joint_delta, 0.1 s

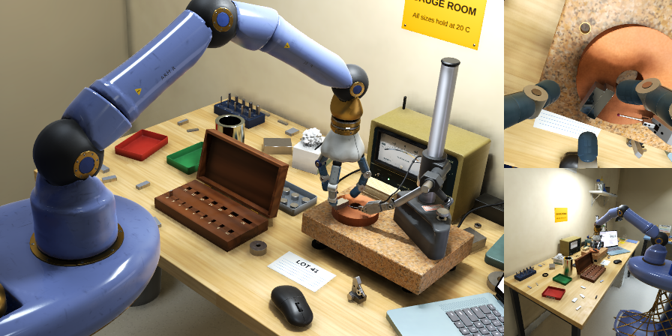R joints 2 54 -22 73 22 57 69, 615 -143 140, 0 0 -100, -11 -99 0, 52, tips 0 -34 147, 30 17 147, -29 17 147. Torso joints 573. Base. Camera -498 -943 942, 63 60 -48, 70 -71 3

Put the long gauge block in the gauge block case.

R499513499498504491511501t500500500i500500500m500499500
